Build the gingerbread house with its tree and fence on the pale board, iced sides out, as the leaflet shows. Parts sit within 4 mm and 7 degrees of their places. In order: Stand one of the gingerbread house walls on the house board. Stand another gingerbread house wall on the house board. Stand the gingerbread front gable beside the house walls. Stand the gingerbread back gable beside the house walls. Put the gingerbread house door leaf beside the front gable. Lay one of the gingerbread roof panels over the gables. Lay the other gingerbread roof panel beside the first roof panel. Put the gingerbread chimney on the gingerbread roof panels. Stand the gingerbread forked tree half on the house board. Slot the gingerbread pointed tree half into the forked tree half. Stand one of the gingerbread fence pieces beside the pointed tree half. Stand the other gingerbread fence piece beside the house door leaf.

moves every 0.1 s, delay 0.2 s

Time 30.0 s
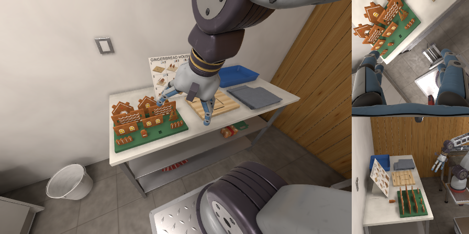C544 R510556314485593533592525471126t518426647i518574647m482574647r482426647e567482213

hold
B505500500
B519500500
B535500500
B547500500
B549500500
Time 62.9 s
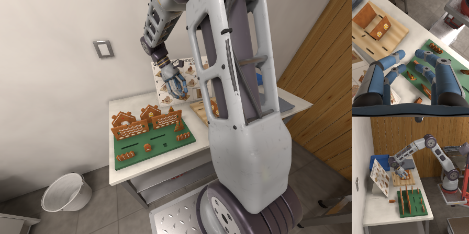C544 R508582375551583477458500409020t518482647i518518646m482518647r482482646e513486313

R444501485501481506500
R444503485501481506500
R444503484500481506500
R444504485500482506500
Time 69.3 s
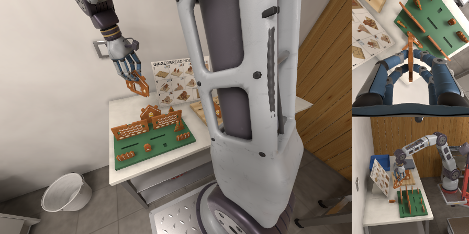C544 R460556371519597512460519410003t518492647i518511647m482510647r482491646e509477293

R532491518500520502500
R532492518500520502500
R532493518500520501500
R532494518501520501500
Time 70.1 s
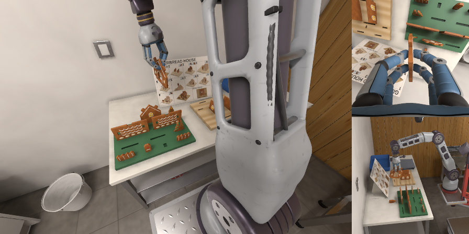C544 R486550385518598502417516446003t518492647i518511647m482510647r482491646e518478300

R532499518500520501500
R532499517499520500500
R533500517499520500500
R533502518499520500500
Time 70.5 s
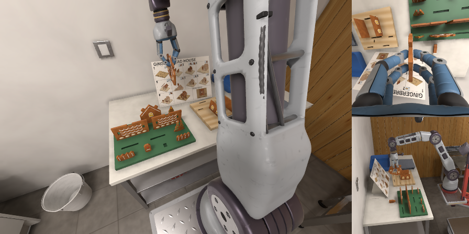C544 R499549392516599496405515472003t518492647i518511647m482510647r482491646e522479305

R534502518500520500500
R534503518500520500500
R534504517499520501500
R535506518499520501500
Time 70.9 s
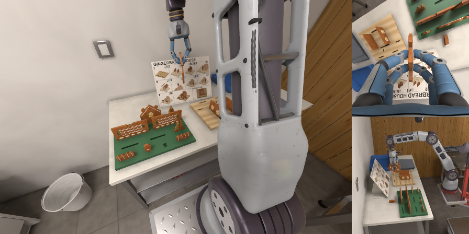C544 R512549399514599491401514499003t518492647i518511647m482510647r482491646e526482312

R536506518499521500500
R536508517499521500500
R536510517498520500500
R537512517498520500500
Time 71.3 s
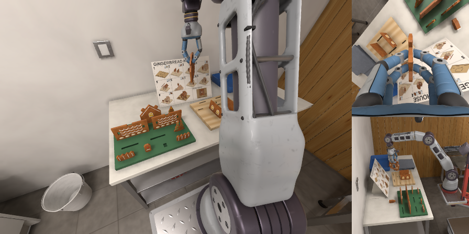C544 R526551405510599486405514527003t518492647i518511647m482510647r482491646e531487320

R537514517498520499500
R538517516498520499500
R538520516497520500500
R538524515496520500500
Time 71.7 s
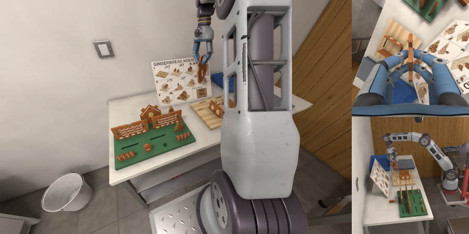C544 R541556412505598481416515553003t518492647i518511647m482510647r482491646e538493329

R537529513495519500500
R535536510494519500500
R533541508493519499500
R526546504491517499500
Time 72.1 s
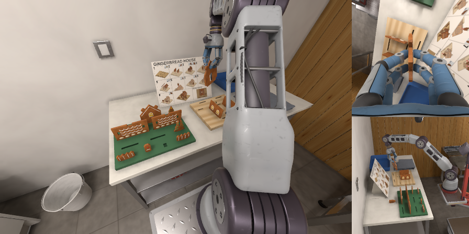C544 R556565417499597475434518573003t518492647i518511647m482510647r482491646e547503339

R520548501490515500500
R514546498490512500500
R509541497491510500500
R504534497494506500500
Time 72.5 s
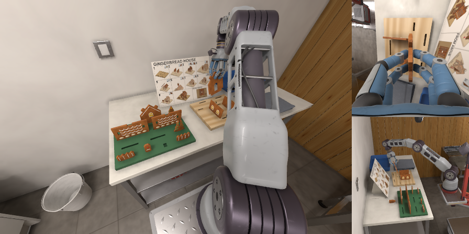C544 R567583419492593464453528584003t518492647i518511647m482510647r482491646e555517348

R503527498496504500500
R501515499498502500500
R500506500
hold
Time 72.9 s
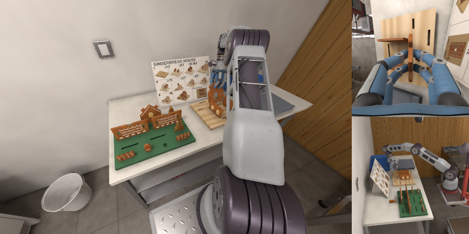C544 R570597417488589457462536585003t518492647i518511647m482510647r482491646e558526353

hold
R500500500
R501502499499500500500
R502506497498500500500
R503508497
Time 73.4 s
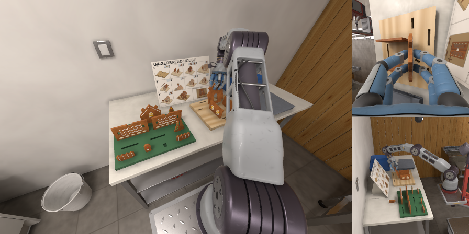C544 R570599417488589456463537585003t518492647i518511647m482510647r482491646e558527353

R502507498
R500505500
R499504502
R498503503
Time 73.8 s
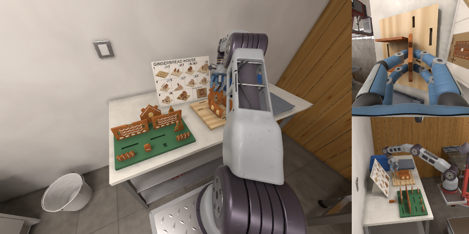C544 R570602416488588454463538584003t518492647i518511647m482510647r482491646e558528354

R498502504
R500501501503500502500
R503499495508499504500
R506496488513499506500
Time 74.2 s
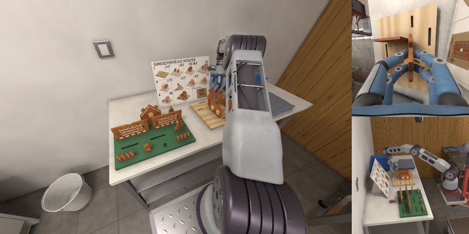C544 R570603417488588454463538584003t518492647i518511647m482510647r482491646e558530355

R507496484515499507500i500486493m500487494r500512494
R507498482516499507500
R507500482516499507500
R507501485513499507500
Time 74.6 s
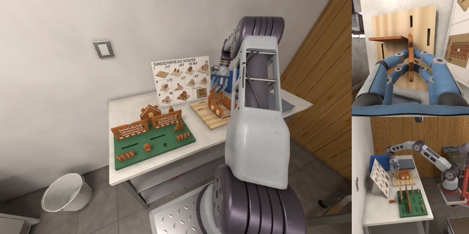C544 R571603414482593468459523588003t518492647i518511647m482510647r482491646e560516346

R507503491507500507500
R505504496503500506500
R504504499
R502504500
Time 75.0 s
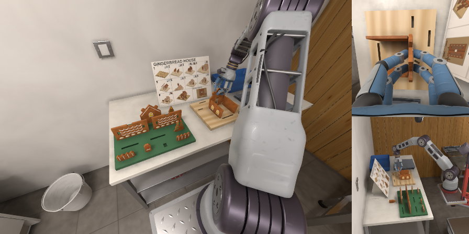C544 R574602409473595484457503590003t518492647i518510646m482510646r482491646e564504336

hold
hold
R500501501
R500497500
R500494500
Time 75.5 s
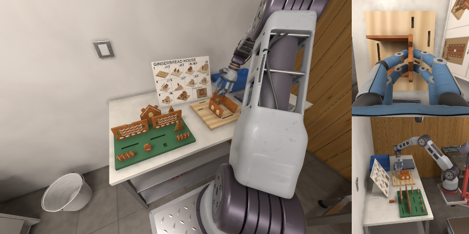C544 R574602408470594485457500590003t518492647i518510646m482510646r482491645e565504336

R500492501499500500500
R498494506495500497500
R495497510491500495500
R492500513488501493500
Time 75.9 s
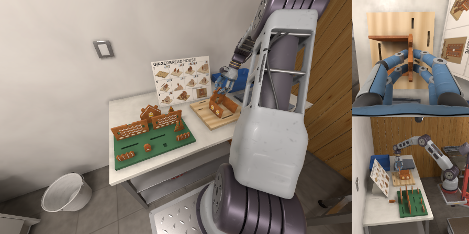C544 R574600408471594485457502590003t518492647i518510646m482510646r482491646e565503335

R493499512488501493500
R493500513488501493500
R494500513488500493500
R493500513488500493500
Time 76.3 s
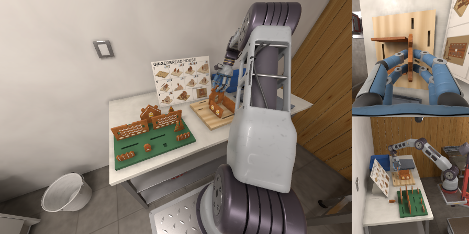C544 R572599413479593470459520589003t518492647i518510646m482510646r482491646e562512343

R494500512489500493500
R496500507493501496500
hold
R500499500499500500500m500488496
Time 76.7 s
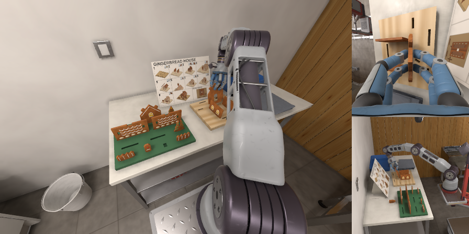C544 R570599417488589455462537585003t518492647i518510646m482510646r482491646e559526353

hold
hold
hold
hold
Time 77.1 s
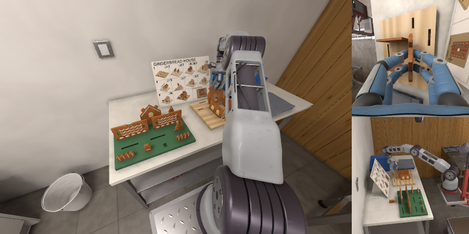C544 R570600418488588454462539584003t518492647i518511646m482510647r482491646e558530355

R501503497
R502506495
R502507496
R501506498
R500504501
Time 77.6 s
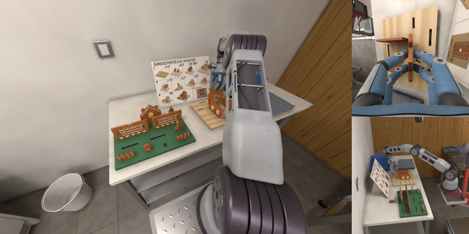C544 R570601417488588454462539584003t518492647i518510646m482510647r482491646e558529354

R499503503
R498503504
R498502503501500501500
R501500498505500503500
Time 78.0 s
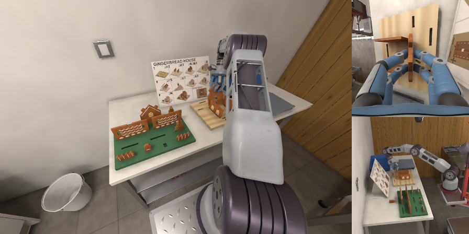C544 R570603417488588454462539584003t518492647i518511646m482510647r482491646e559530354

R504498491510499505500m500487495r500511496
R507496485515499506500
R507497483516499507500
R507498482516499507500
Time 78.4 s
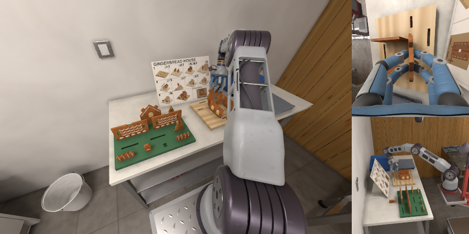C544 R570603416485590460461532586003t518492647i518511646m482510647r482491646e559524351

R507501483515499507500
R507502488510500507500
R507503494505500507500
R505502499
